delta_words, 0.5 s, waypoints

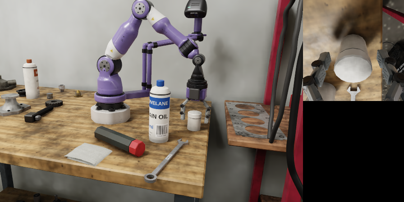R 157 291 813, 0 100 0, 93 0 -37, 71. Camera 1327, 1 27 96, 100 -2 0

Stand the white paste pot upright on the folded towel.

R right 0 tipaway 0 close 28
